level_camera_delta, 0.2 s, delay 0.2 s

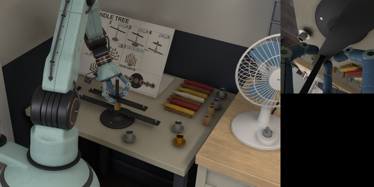R -58 952 1397, 38 81 -44, 59 15 80, 23, tips 0 -27 137, 14 14 127, -10 7 125. Base. Camera 1039, 1 55 83, 100 -2 0

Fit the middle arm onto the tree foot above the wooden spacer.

R497493504500500500501t500500497i500500500m500500500
